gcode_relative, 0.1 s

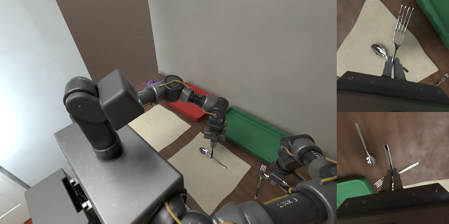R 575 -314 901, 0 -1 -100, -100 1 0, 5. L 551 17 901, -1 0 -100, 52 -86 -1, 7. Base. Camera 8 -310 1755, 45 58 -68, 73 -67 -9

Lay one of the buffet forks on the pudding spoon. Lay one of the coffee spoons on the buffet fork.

T1 G91 G1 X-1.2 Y3.6 Z-0.7 A0.0 B0.0 C0.0 S4.7
T2 G91 G1 X-2.8 Y-2.5 Z-0.4 A0.3 B-0.1 C3.9 S4.7
